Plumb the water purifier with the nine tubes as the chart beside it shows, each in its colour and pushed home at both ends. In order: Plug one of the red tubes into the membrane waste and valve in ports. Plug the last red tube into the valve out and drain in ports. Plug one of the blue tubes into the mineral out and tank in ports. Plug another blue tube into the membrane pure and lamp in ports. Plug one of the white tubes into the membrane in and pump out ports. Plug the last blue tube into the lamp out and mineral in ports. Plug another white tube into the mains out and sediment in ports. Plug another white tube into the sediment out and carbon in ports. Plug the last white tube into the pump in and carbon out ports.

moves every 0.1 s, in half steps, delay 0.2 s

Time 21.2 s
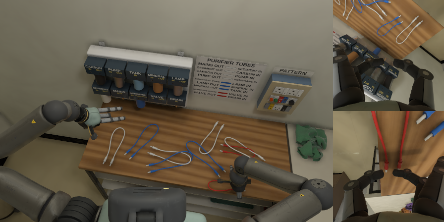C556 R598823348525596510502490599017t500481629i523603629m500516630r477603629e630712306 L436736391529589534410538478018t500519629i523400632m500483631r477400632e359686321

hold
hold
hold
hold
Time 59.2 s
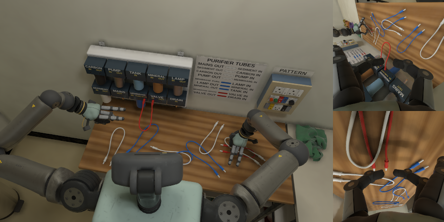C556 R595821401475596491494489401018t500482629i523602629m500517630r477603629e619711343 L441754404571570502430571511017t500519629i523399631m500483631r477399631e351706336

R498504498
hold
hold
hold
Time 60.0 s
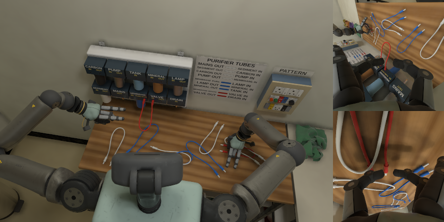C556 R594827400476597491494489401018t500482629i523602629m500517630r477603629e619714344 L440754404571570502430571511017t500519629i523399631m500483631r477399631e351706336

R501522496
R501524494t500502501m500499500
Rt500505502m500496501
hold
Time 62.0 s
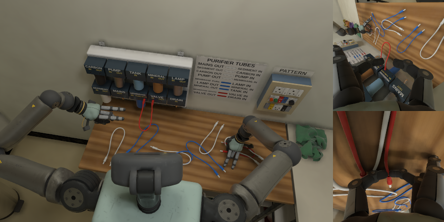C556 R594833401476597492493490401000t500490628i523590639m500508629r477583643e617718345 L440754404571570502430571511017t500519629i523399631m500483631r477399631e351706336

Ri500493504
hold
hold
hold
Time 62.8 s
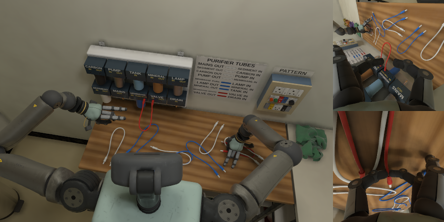C556 R594829400476597491493489401000t500490628i523584642m500508629r477578645e618717345 L443755405572569501431572508019t500519629i523399631m500482631r477399631e352706337

R469400502t500512492i500493503m500481488r500495502e504448493 L578520498477486495500
R469402500i500496502r500498501e499446496 L578520498477486495500
R473400501t500515490m500478485r500501500 L580520498477486495500
R482398500t500517488m500476482 L580520498477486495500
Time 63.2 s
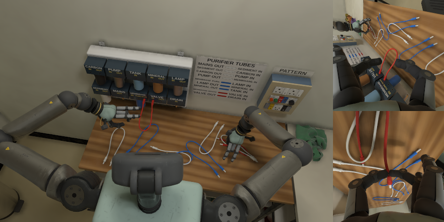C556 R589809401476597492493490401000t500490629i523577646m500508630r477574646e621707341 L460759405574567496433573489027t500523629i523399631m500478631r477399631e356701347

R486396499t500519486i500500499m500473479r500502499 L580520498477486493500e543494560
R490400500t500520484i500501499m500471475 L578520498477486493500e545496558
R492400500m500470474 L578520498477486495500e547502559
R492398498r500501500e484440497 L578520500478486495500e548510555
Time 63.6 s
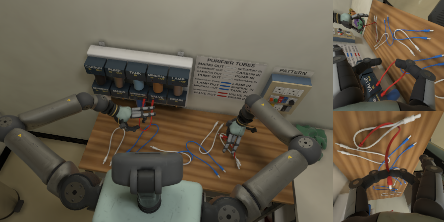C556 R585787401476597492493490401000t500492629i523576646m500509630r477576646e621696338 L477764405577563491437572469027t500523629i523399631m500478631r477399631e364698359

R490398498e477426495 L576520500478486495500e548516553
R482398498e472428498 L578520498477486495500e552520552
R462408494496504497500e464434505 L578520498477486493500e555522550
R443422490493508496500e459440512 L578520500477486493500
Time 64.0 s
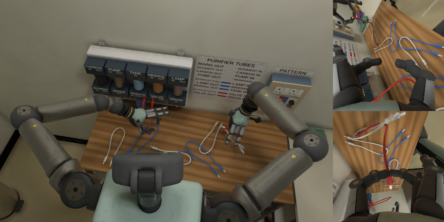C556 R583765401476597492493490401000t500492629i523577645m500509631r477577645e619683336 L495769406580559488443566451027t500523629i523399631m500478631r477399631e374700372

R423438488491512494500e453446519 L576520500477486495500
R411456487491514494500e450454524 L576520500477486495500
R403464486489514494500e451468529 L576520500477486495500
R403466484489514496500e447470530 L576522500478486495500
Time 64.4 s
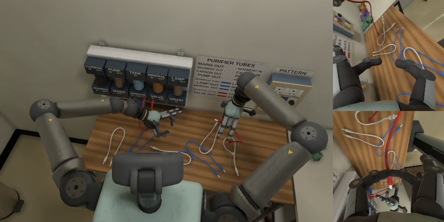C556 R569749399478597489485485402000t500492628i523577645m500509631r477577645e611670336 L513773406583554486452557434027t500523629i523399631m500478631r477399631e387705382

R403468484489516496500e441466527 L578520498478486495500
R407466485491514494500e443472529 L576520498477486495500
R427474487493510496500e456486525 L558514498482488496500
R451484492494508499500e469494520 L537510498490492498500
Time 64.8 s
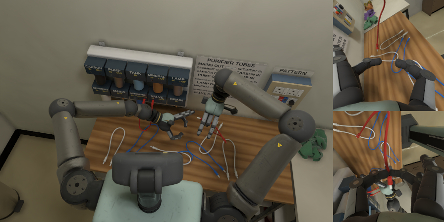C556 R548742396482597483473479406000t500492628i523577645m500509631r477577646e600662341 L530778406586548485461546420027t500523629i523399631m500478631r477399631e400713389

R475490495e480494510 L521502498495496497500
R491494496e487492503 L509500498
R499498496500500500500
hold
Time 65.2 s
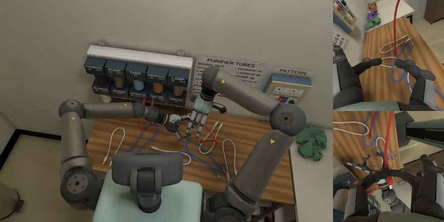C556 R539739395482597481468476408000t500492628i523577645m500509631r477577646e593659345 L538780407588545486466540415027t500523629i523399631m500478631r477399631e407718392

hold
hold
hold
L498498498
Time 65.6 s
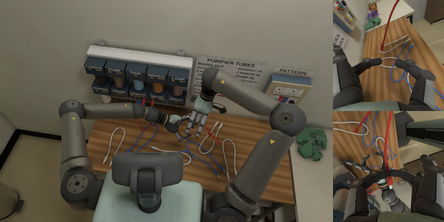C556 R539739395482597481468476408000t500492628i523577645m500509631r477577646e593658344 L538780406588545486466540415027t500523629i523399631m500478631r477399631e407718392

L496498497
hold
hold
hold
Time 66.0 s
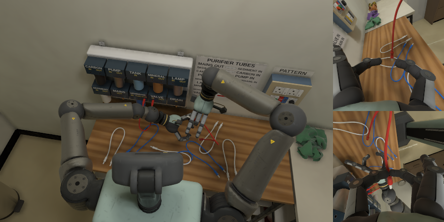C556 R539739395482596481468476408000t500492628i523577645m500509631r477577646e593658344 L537780406588545486466540415027t500523629i523399631m500478631r477399631e407718392

hold
hold
hold
hold
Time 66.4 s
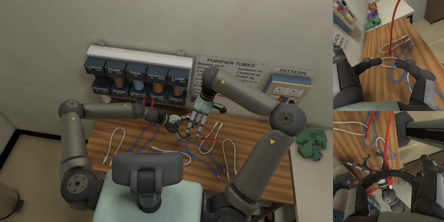C556 R539739395482596481468476408000t500492628i523577645m500509631r477577646e593658344 L537780406588545486466540415027t500523629i523399631m500478631r477399631e407718392

hold
hold
hold
hold
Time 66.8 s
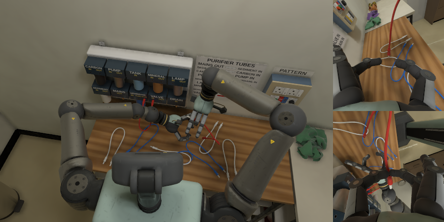C556 R539739395482596481468476408000t500492628i523577645m500509631r477577646e593658344 L537780406588545486466540415027t500523629i523399631m500478631r477399631e407718392

hold
hold
hold
hold
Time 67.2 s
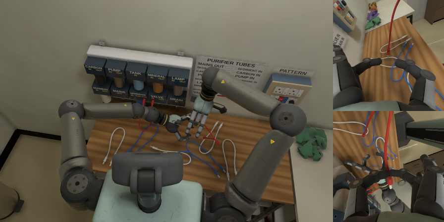C556 R539739395482596481468476408000t500492628i523577645m500509631r477577646e593658344 L537780406588545486466540415027t500523629i523399631m500478631r477399631e407718392

hold
hold
hold
hold
hold
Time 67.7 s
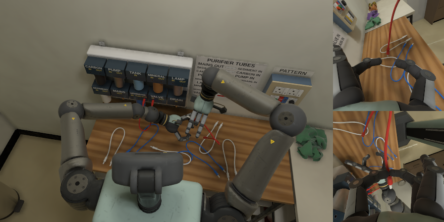C556 R539739395482596481468476408000t500492628i523577645m500509631r477577646e593658344 L537780406588545486466540415027t500523629i523399631m500478631r477399631e407718392

hold
hold
L515510499498502500500
L533522499496504497500
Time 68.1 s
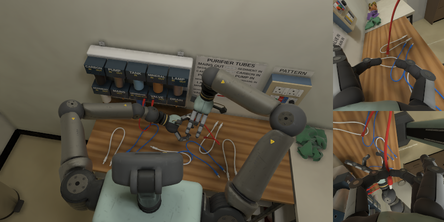C556 R539739395482596481468476408000t500492628i523577645m500509631r477577646e593658344 L537780406588545486466540415027t500523629i523399631m500478631r477399631e407718392

L550532496495504495500
L556536497495504493500
L546530497497504495500
L529520498496502497500
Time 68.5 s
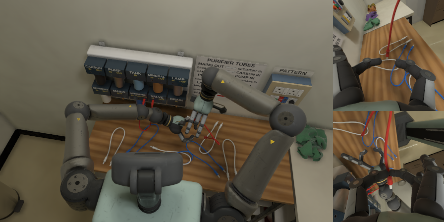C556 R539739395482597481468476408000t500492628i523577645m500509631r477577646e593658344 L544785406588543483465539415027t500523629i523399631m500478631r477399631e413723393

L513508497498502498500
L503502496
hold
hold
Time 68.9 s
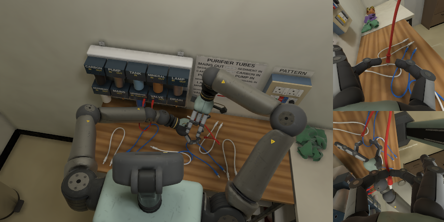C556 R539739395482596481468476408000t500492628i523577645m500509631r477577646e593658344 L551790406589540479463537415027t500523629i523399631m500478631r477399631e421729394

hold
L515504495
L530508492500500498500e534508503
L533510490
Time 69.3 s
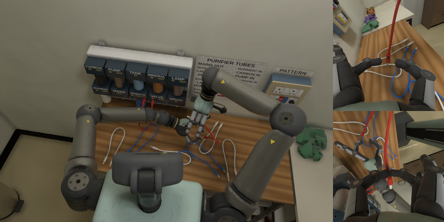C556 R539739395482596481468476408000t500492628i523577645m500509631r477577646e593658344 L551790406589540480463538415027t500523629i523399631m500478631r477399631e421729394

L526508491t500498500i500498498m500502500r500498498
L518506492t500497499i500499499m500504498r500499499
L511502496t500499500i500498498m500502500r500498498
L505500497i500497497r500497497
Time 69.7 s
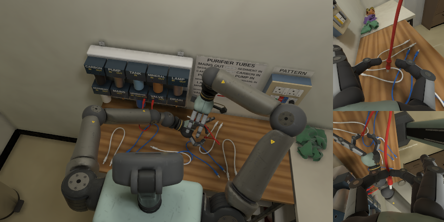C556 R539739395482596481468476408000t500492628i523577645m500509631r477577646e593658344 L558793405589540479463538415027t500523629i523399631m500478631r477399631e427731394

hold
hold
Lt500497500i500498498m500503500r500498498
Lt500495500m500505500
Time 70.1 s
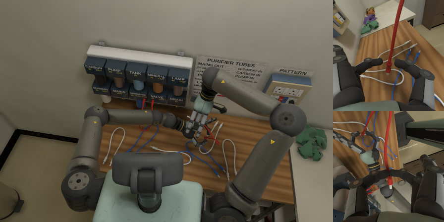C556 R539739395482596481468476408000t500492628i523577645m500509631r477577646e593658344 L560793405590540480464538415024t500522629i523400631m500480631r477400631e429732394

Lm500505500
Lt500496500m500505500
Lt500497500m500505500
Lt500497500m500505500
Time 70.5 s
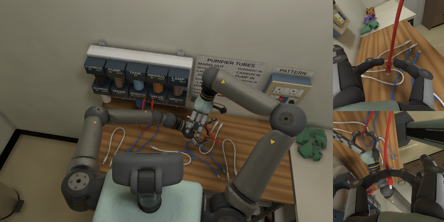C556 R539739395482596481468476408000t500492628i523577645m500509631r477577646e593658344 L560793405590540480464538415016t500518629i523400632m500484631r477400632e429732394

Lt500496500m500505500
Lt500496500m500505500
Lt500497497m500506496
Lt500492494i500501500m500514490r500501500
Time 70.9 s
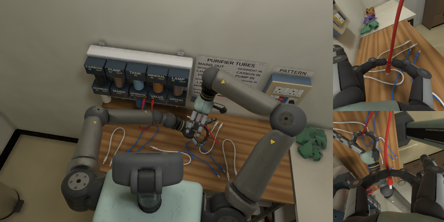C556 R539739395482596481468476408000t500492628i523577645m500509631r477577646e593658344 L560793405590540480464538415009t500516629i523400632m500489631r477400632e429732394

Lt500486490i500504503m500522483r500504503
Lt500489494i500506505m500517489r500506505
Lt500492496i500505504m500513492r500505504
Li500503502r500503502
